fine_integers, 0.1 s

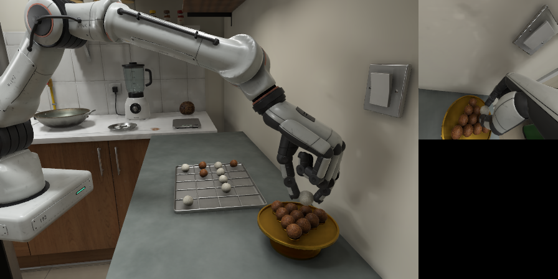R 841 -70 134, 1 0 -100, 97 -25 1, 12, tips 21 43 177, 22 89 178, 9 63 92, -14 60 82, -31 58 74. Base. Camera 727 -586 397, -16 94 -29, 99 16 -2
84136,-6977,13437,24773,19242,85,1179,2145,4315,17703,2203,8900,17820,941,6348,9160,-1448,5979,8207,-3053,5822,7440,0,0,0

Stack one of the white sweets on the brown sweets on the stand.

84148,-6959,13081,24772,19241,83,0,2157,5082,17465,2273,8253,17663,931,6289,9214,-1483,6028,8174,-2968,5797,7482,-7,1,0
